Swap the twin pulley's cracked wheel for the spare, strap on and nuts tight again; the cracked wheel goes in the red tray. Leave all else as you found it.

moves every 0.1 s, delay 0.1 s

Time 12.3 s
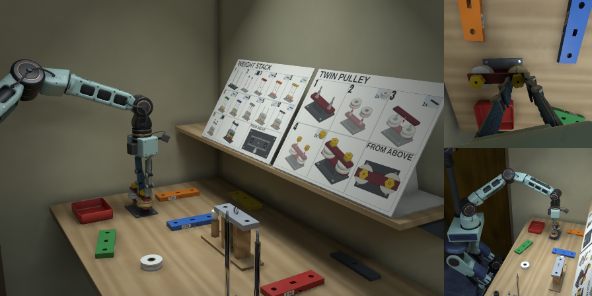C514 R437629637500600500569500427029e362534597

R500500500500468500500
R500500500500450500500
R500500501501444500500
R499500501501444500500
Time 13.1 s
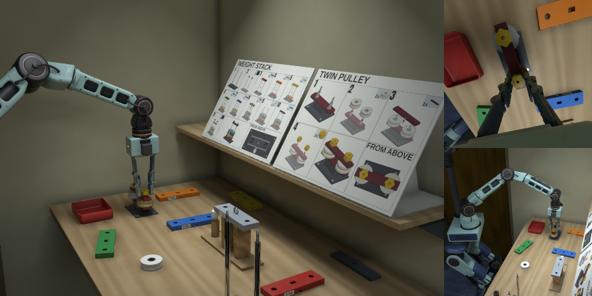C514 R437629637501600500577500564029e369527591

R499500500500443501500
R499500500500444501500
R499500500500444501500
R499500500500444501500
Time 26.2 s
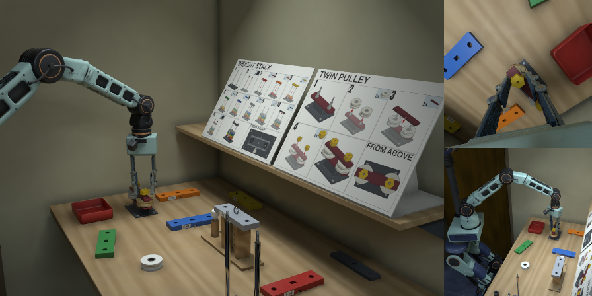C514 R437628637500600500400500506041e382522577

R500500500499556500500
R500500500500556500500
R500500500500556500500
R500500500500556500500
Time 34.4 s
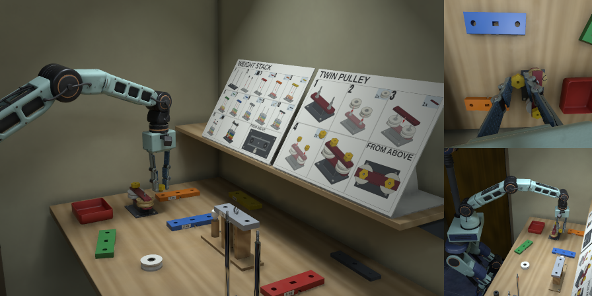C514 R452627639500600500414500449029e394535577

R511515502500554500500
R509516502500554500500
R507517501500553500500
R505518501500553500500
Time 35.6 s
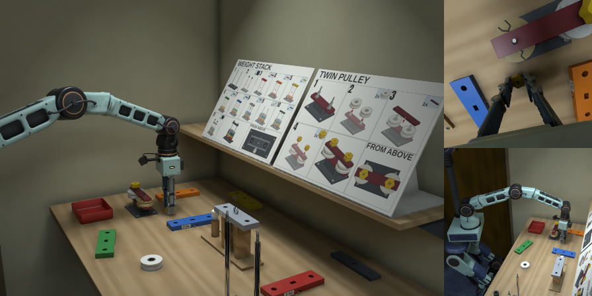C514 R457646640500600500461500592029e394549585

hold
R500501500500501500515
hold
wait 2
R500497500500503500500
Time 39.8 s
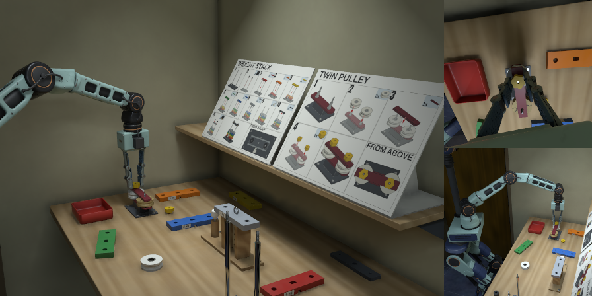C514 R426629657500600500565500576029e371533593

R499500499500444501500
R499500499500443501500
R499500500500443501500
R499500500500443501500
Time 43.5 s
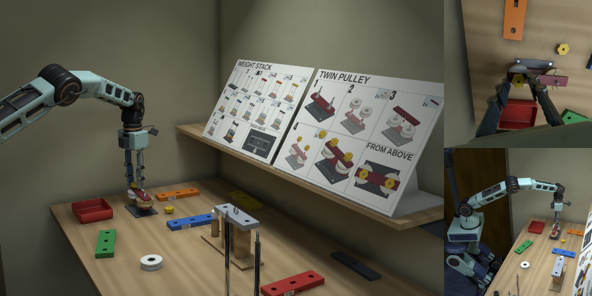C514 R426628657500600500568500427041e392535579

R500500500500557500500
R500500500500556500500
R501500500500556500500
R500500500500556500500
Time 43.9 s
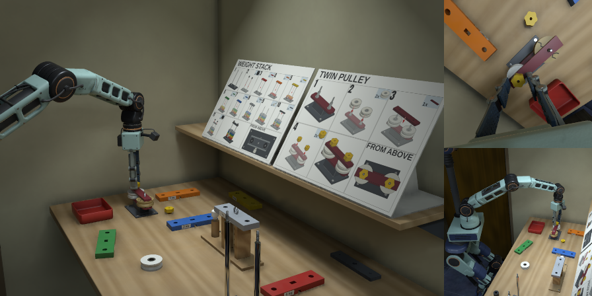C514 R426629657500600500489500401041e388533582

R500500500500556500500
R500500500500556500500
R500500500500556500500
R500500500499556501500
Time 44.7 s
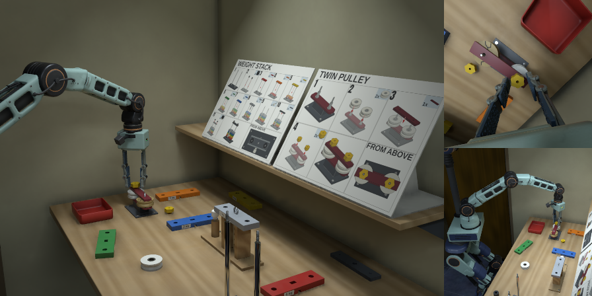C514 R426629657500600500407500536041e379531588

R500500500500556500500
R500501499500556500500
R500499499500556500500
R500500500499557500500
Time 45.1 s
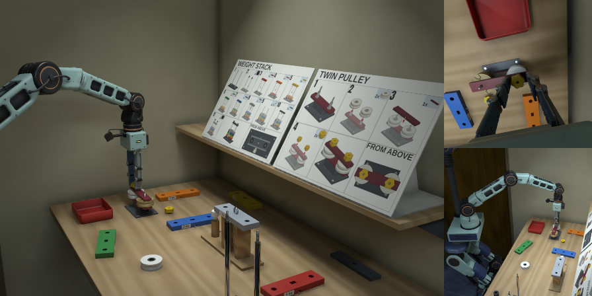C514 R426629657500600500466500594041e375532590

R500500500500556500500
R500501500500557500500
R500500500500557500500
R500500501500556500500
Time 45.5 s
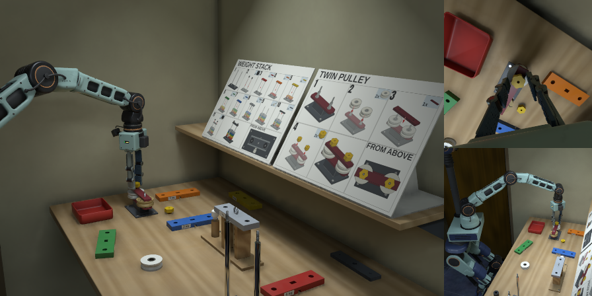C514 R426629657500600500549500587041e371533593

R500500499499556500500
R500501499499556500500
R500501500500555500500
R500500500500556500500
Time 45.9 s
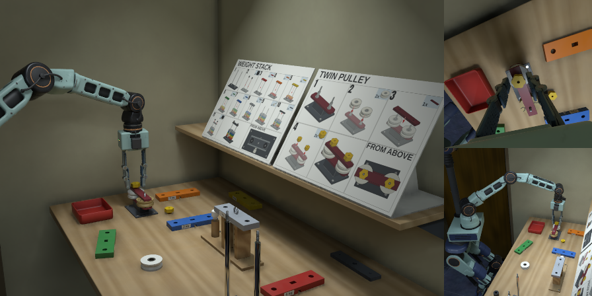C514 R426629657499600500595501530041e368534595

R500500500500556500500
R500500500499557500500
R500500500499547500500
R501500500500525499500
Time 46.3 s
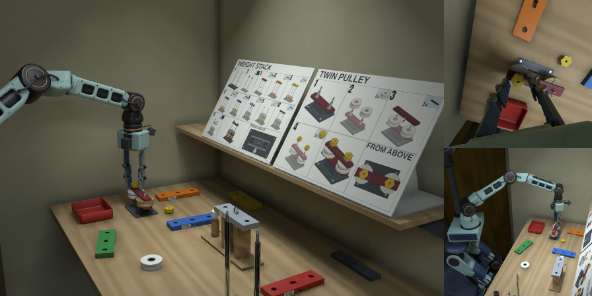C514 R426629657499600500586500449041e365536598

R500500500
hold
hold
R500500500500500500474
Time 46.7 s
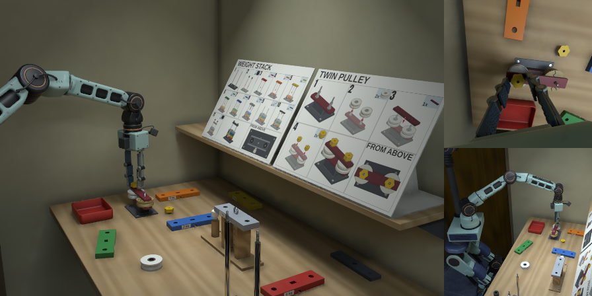C514 R426629657500600500578500438041e364537598

hold
hold
hold
hold
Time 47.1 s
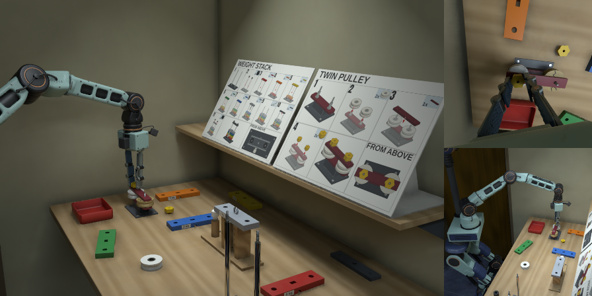C514 R426629657500600500578500437029e364537598

hold
R500500500500491500500
R500500500500468500500
R500500500500450500500
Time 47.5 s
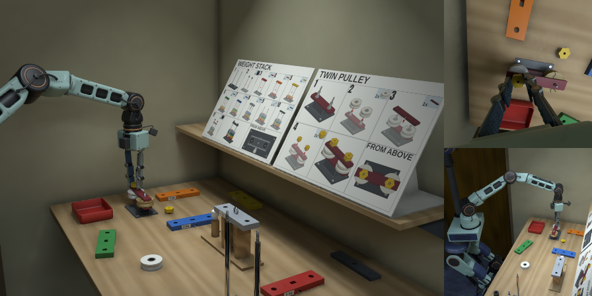C514 R426629657500600500590500456029e365536598

R500500500500444500500
R500500500500444500500
R500500500500444500500
R500500500501444500500
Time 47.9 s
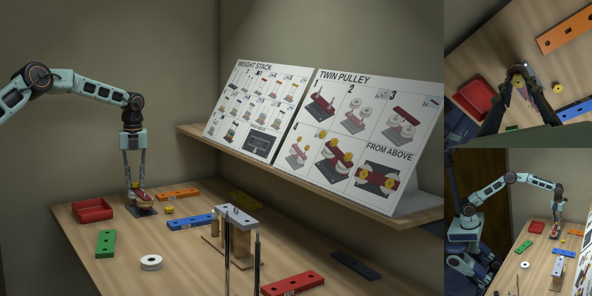C514 R426629657500600500592500539029e369534595

R500500500501444501500
R500500500500443500500
R499500500500443500500
R499500500500444501500e507499495
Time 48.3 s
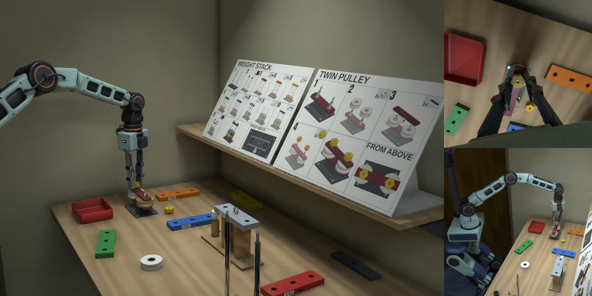C514 R426629657500600500541500591029e372533593

R500500500500444501500
R500500500500444501500
R499500500500443501500
R499500500500443501500
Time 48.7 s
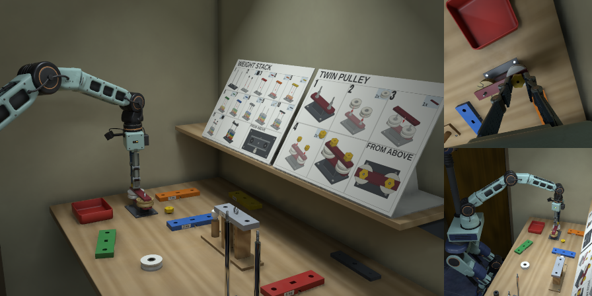C514 R426629657500600500449500586029e376532590

R499500500500443501500
R499500500500444500500
R500500500501444500500
R500500500500444501500
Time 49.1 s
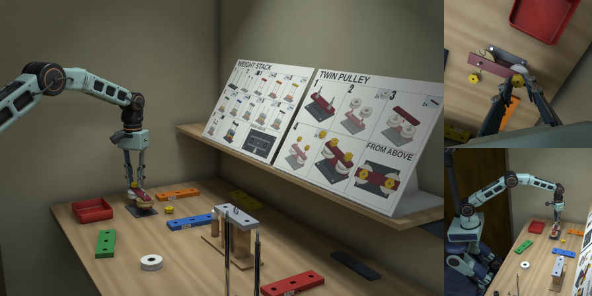C514 R426629657500600500404500527029e379532587

R500500500500444501500
R500500500501443501500
R500500500501443501500
R500499500500444501500
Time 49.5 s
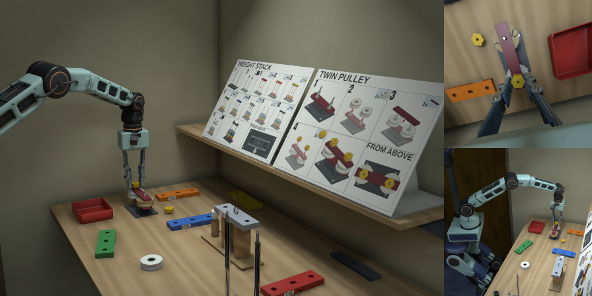C514 R426629657500600500423500436029e385532584

R500499500500444500500
R500499500500444500500
R500499500500444501500
R500499500500444501500
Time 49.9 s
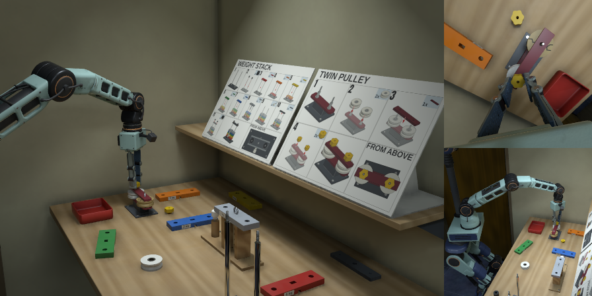C514 R426629657500600500487500401029e388533582

R500499500500443500500
R500499500501443500500
R500499500501444500500
R500499500500453500500
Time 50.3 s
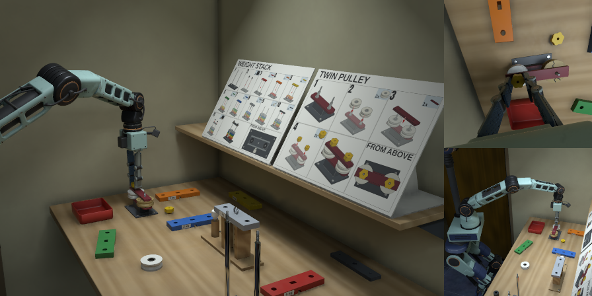C514 R426629657500600500567500426029e392534579

R500499500500475500500
hold
hold
R500499500500500500512
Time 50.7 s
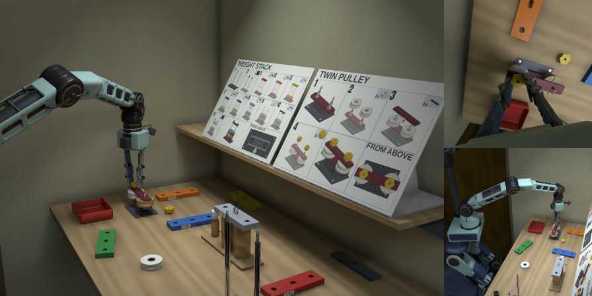C514 R426629657500600500588500452029e394536578

hold
hold
hold
R500501500500502501500
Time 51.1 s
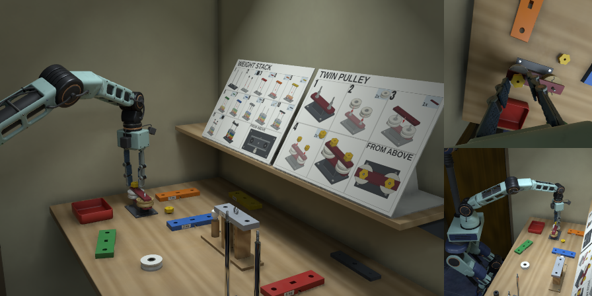C514 R426628657500600500588500452041e393535578

R500501500500519501500
R500501499500542500500
R499500500500554500500
R499500500500555500500
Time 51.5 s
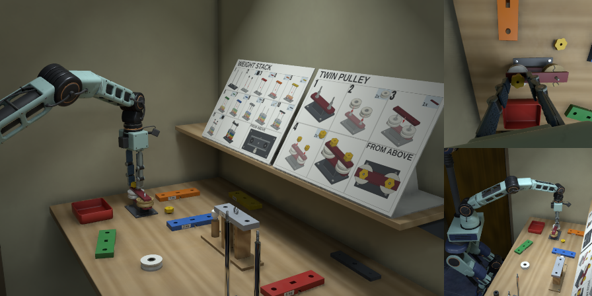C514 R426629656499600500551500414041e391534579

R501500501500556500500
R500500500499557500500
R500500500499557500500
R500500500500557500500
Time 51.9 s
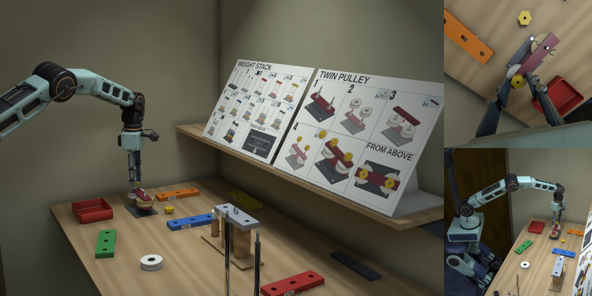C514 R426629657500600500468500405041e387533582

R500500499500556500500
R500500500500556500500
R500500501499556500500
R500500500499556500500
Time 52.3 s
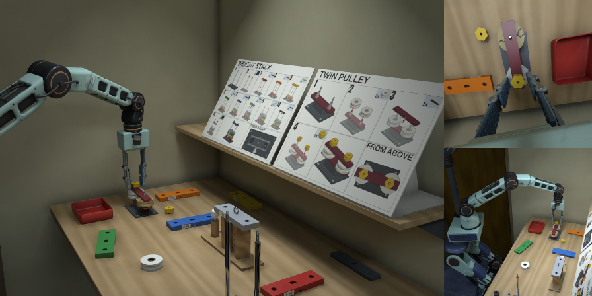C514 R426628657500600500408500462041e383532585

R500500500500556500500
R500500500500557500500
R500500500500557500500
R499500500500556500500
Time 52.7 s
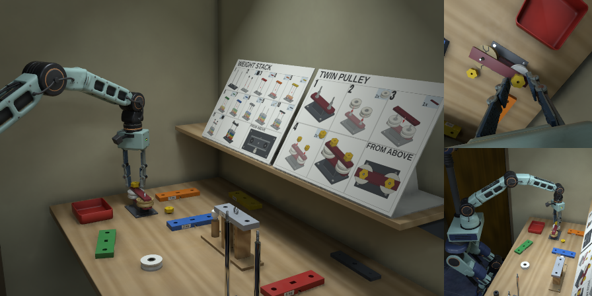C514 R426629657500600500411500545041e379531587

R500500499500556500500
R500500500500556501500
R500501500500556501500
R500500500499556500500
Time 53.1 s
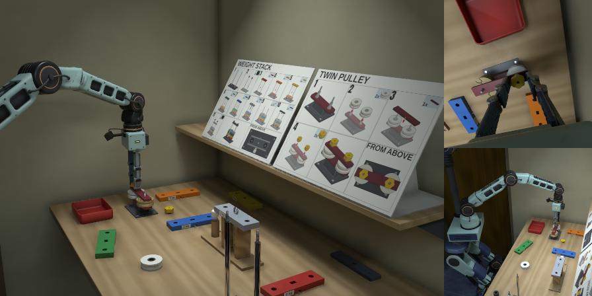C514 R426628657499600500466499594041e376531589

R500500500499556500500
R500500501500556500500
R500500500500556500500
R500500500500557500500
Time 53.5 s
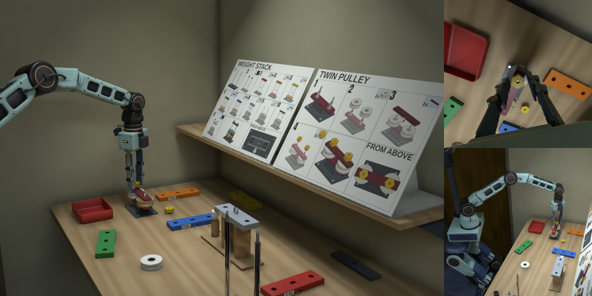C514 R426628657500600500558500581041e371533593

R500501500499556500500
R500501499499556500500
R500500500500556500500
R500499500500557500500
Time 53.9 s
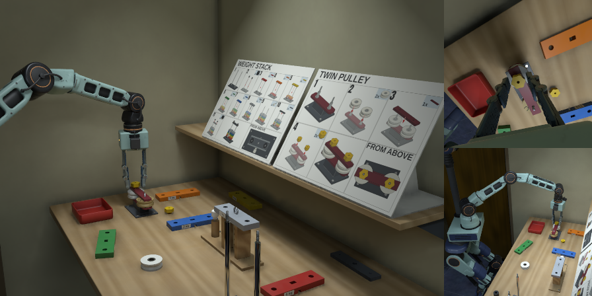C514 R426629657500600500600500509041e367535596

R500500500500556500500
R500501500499554500500
R500500500499537500500
R500500500500514500500
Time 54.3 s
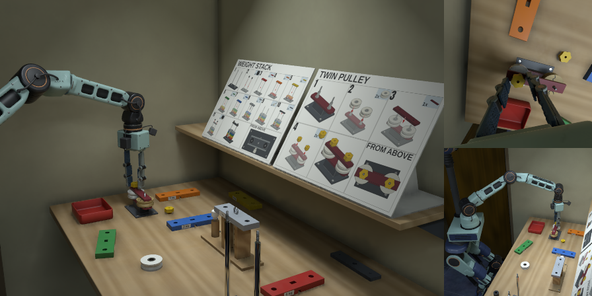C514 R426629657499600500582500443041e365536598

R500500500500503500500
hold
hold
R500500500500500500474
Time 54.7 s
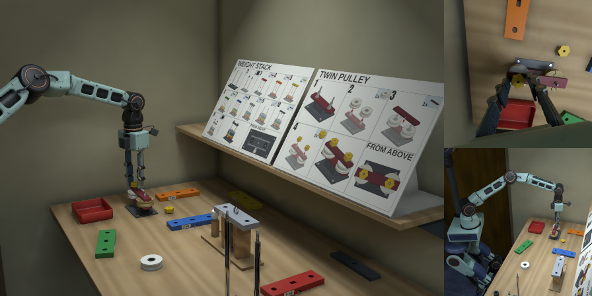C514 R426628657499600500578500438041e365537598

hold
hold
hold
hold
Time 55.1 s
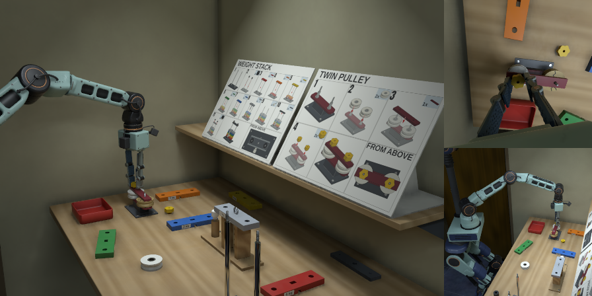C514 R426628657500600500578500438030e365537598

hold
R500500500500498500500
R500500500500480500500
R500500500501458500500
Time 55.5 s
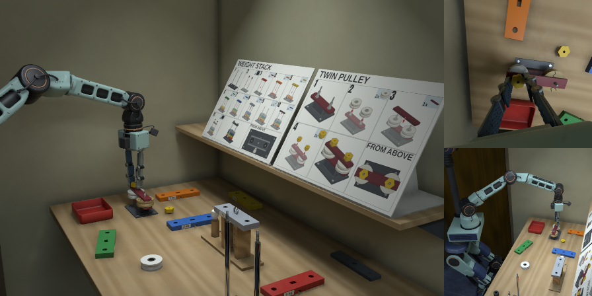C514 R426628657500600500581500442029e365537598

R500500500501447500500e504495496
R500500500501444500500
R500500500500444500500
R500500500500444500500
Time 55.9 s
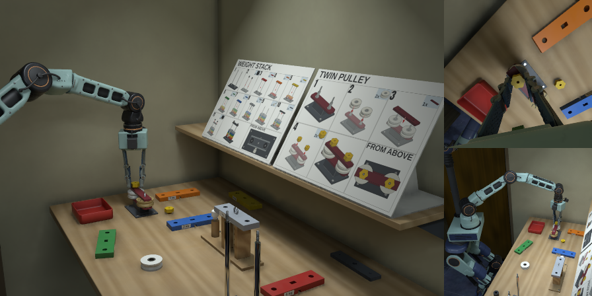C514 R426628657500600500598500518029e367535596

R500500500501444500500
R500500500501443500500
R500500500500444500500
R500500500500444500500
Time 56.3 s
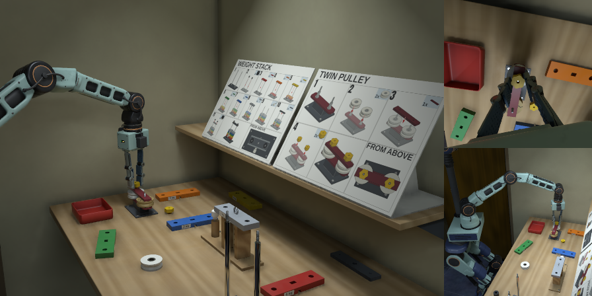C514 R426628657500600500541500591029e371533593

R500500500501444500500
R500500500501444500500
R500500500500443500500
R500500500500444500500
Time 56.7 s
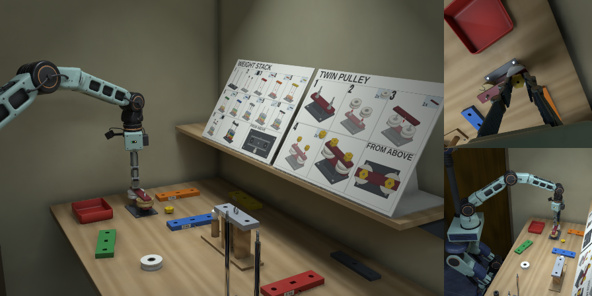C514 R426628657500600500468500595029e374532591

R500500500501444500500
R500499500500443500500
R500499500500443500500
R500499500500443500500
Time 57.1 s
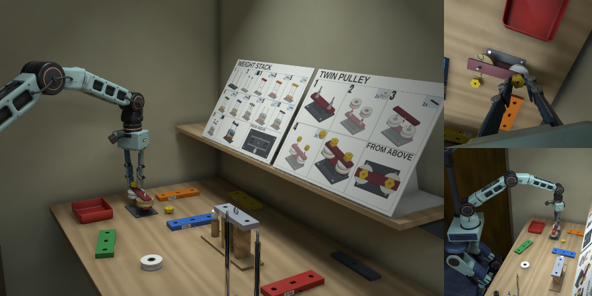C514 R426628657500600500404500528029e380531587

R500499500500443500500
R500499500500444500500
R500499500500443500500
R499499500500443500500
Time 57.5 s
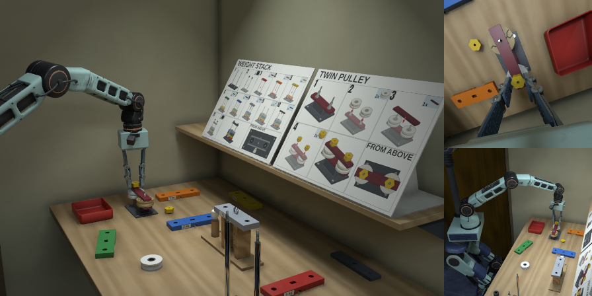C514 R426628657500600500411500455029e383531585

R499499500500443500500
R499499500500444500500
R499499500500443500500
R499499500500443500500
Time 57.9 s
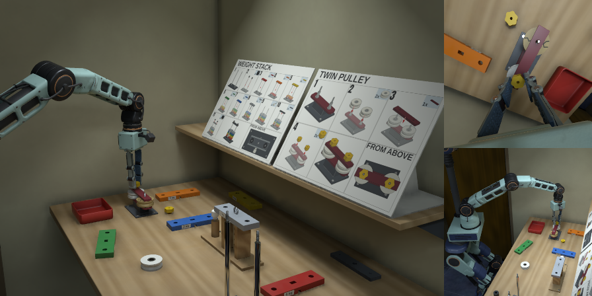C514 R426628657500600500477500403029e387532582

R499499499500444500500
R499499499500444500500
R500499499500443501500
R500499499500446501500
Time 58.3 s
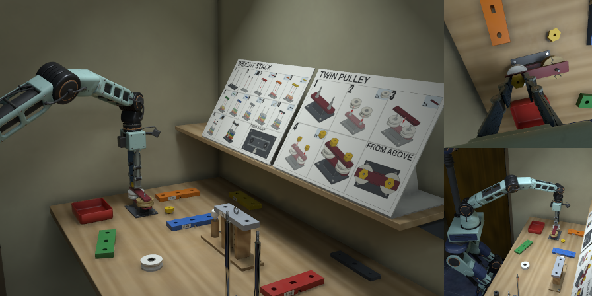C514 R426628657500600500567500426029e392534579

R499499499500463500500
R499499499500486500500
R500499499500497500500
hold
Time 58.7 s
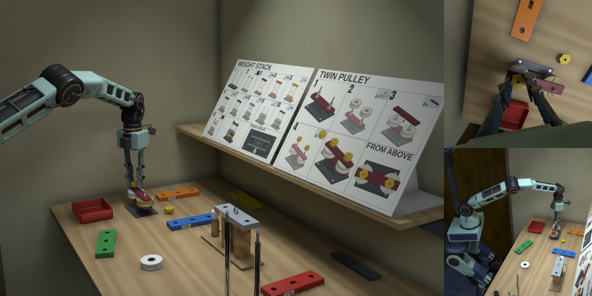C514 R426628657500600500588500452029e394535578

hold
R499499499500501500511
hold
hold
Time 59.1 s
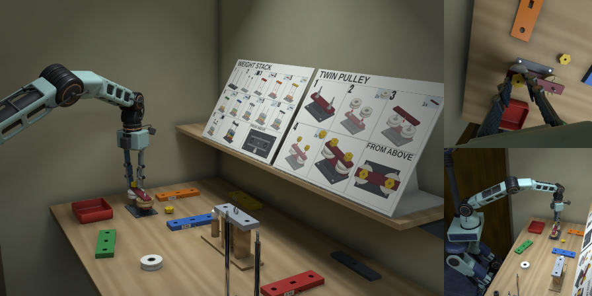C514 R426628656500600500588500452038e394535578

hold
R500501500500501500500
R500500500500519500500
R500500500500542501500
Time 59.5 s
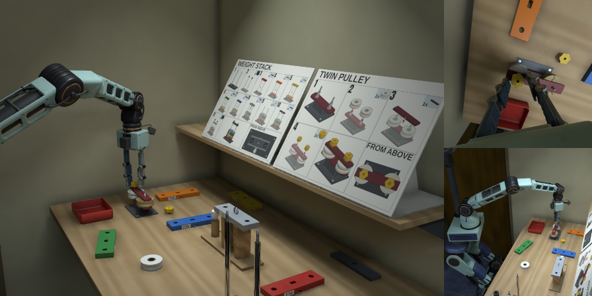C514 R426628656500600500581500441041e393534578

R500500501500553501500
R501500500500556500500
R500499501500557500500
R500500500500556500500
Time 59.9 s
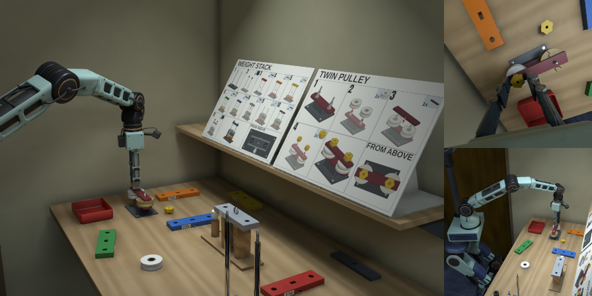C514 R426628657500600500511500401041e389533580

R500501500499556500500
R500500500499556500500
R500499500500556500500
R500499500500557500500
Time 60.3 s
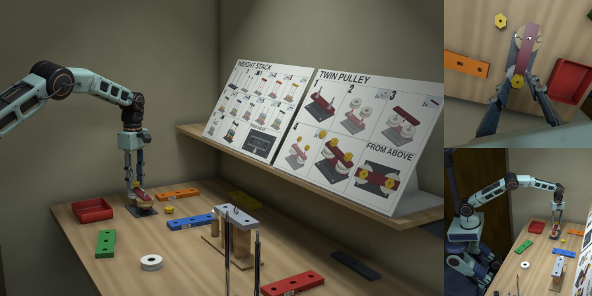C514 R426628657500600500441500420041e386532583

R500500500500557500500
R500501500500556500500
R500500500500556500500
R500500500500557500500
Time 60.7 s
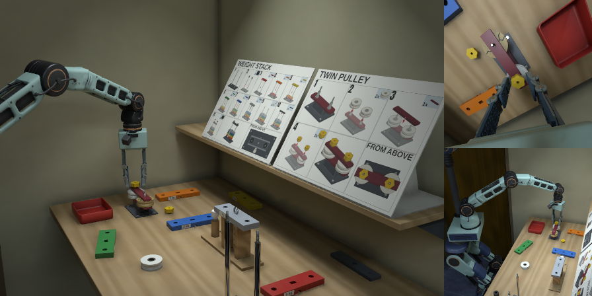C514 R426628657500600500400500493041e382531585

R500500500500557501500
R500500500500556501500
R500500500499556500500
R500501500499556500500
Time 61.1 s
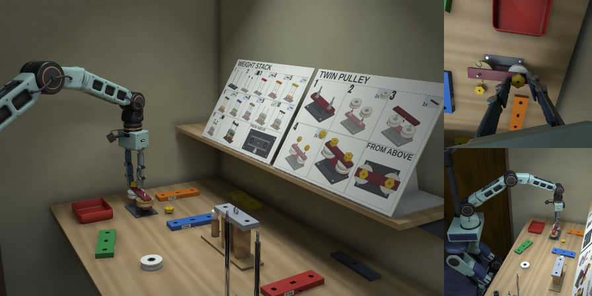C514 R426628657500600500429500571041e378531588

R500501500500557500500
R500500500500557500500
R500499501500556500500
R500500501500555500500
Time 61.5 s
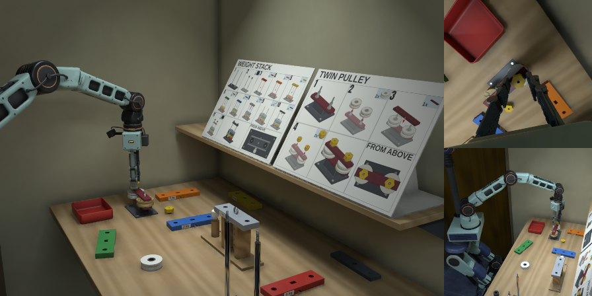C514 R426628657500600500519500598041e373532592

R500500500500556500500
R500500499500557500500
R500500500500556500500
R500501500500556500500
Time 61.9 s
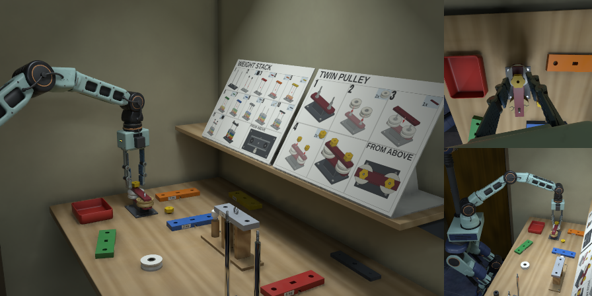C514 R426628657500600500586500551041e369533594

R500501500500557500500
R500500500500556500500
R500499501500557500500
R500500500499554500500
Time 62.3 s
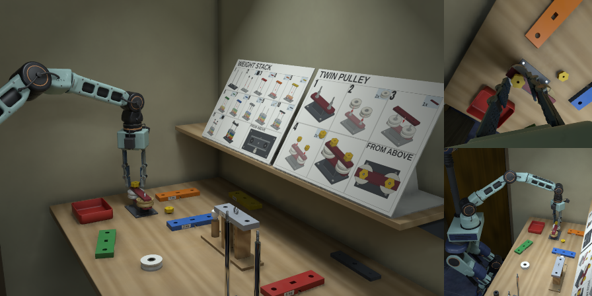C514 R426628657500600500597500477041e366534596

R500501500500537500500
R501500500500514500500
R500499500
R500500500500500500500
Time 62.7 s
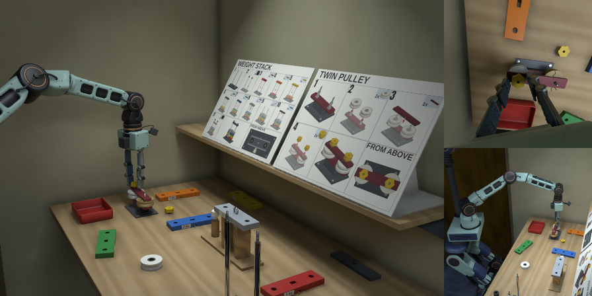C514 R426628657500600500578500438041e364536598

hold
R500500500500500500474
hold
hold
hold
